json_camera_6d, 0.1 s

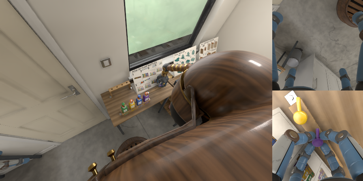R 304 -68 1135, 0 57 82, -71 58 -40, 25, tips 0 -21 180, 21 0 180, 0 24 179, -24 0 179. L -613 382 389, 0 57 82, 82 -47 32, 195, tips 0 110 179, 110 0 179, 0 -110 179, -110 0 179. Base. Head -35 55. Camera 1732, 0 -57 -82
{"right": {"position": [0.304, -0.068, 1.135], "rotation": [0.704, 0.582, -0.407, -0.710, 0.578, -0.402], "gripper": 0.025, "thumb": [0.000, -0.021, 0.180], "index": [0.021, 0.000, 0.180], "middle": [0.000, 0.024, 0.179], "ring": [-0.024, 0.000, 0.179]}, "left": {"position": [-0.613, 0.382, 0.389], "rotation": [-0.571, -0.674, 0.468, 0.821, -0.470, 0.325], "gripper": 0.195, "thumb": [0.000, 0.110, 0.179], "index": [0.110, 0.000, 0.179], "middle": [0.000, -0.110, 0.179], "ring": [-0.110, 0.000, 0.179]}, "base": [0.000, 0.000, 0.000], "head": [-0.607, 0.963]}

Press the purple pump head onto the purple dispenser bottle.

{"right": {"position": [0.303, -0.068, 1.135], "rotation": [0.704, 0.582, -0.407, -0.710, 0.578, -0.402], "gripper": 0.010, "thumb": [0.000, -0.017, 0.178], "index": [0.015, 0.000, 0.177], "middle": [0.000, 0.020, 0.177], "ring": [-0.021, 0.000, 0.177]}, "left": {"position": [-0.613, 0.382, 0.389], "rotation": [-0.571, -0.674, 0.468, 0.821, -0.470, 0.324], "gripper": 0.195, "thumb": [0.000, 0.110, 0.179], "index": [0.110, 0.000, 0.179], "middle": [0.000, -0.110, 0.179], "ring": [-0.110, 0.000, 0.179]}, "base": [0.000, 0.000, 0.000], "head": [-0.607, 0.963]}
